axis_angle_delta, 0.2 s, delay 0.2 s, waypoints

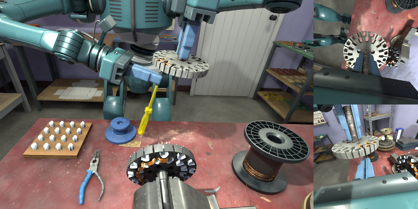R 449 86 259, 9 96 -28, 100 -8 6, 3. L 434 145 321, -2 -13 -99, 99 16 -4, 17. Base. Camera 844 77 432, -85 3 -53, 0 100 4

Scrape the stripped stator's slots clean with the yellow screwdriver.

right position: -0.1 0.2 0.2; rotation: -0.71 -0.71 0.00 0.5; gripper: 0.0
left position: 0.0 -0.1 0.4; rotation: -0.42 -0.46 0.78 0.6; gripper: 0.0
base: -0.1 0.1 0.0
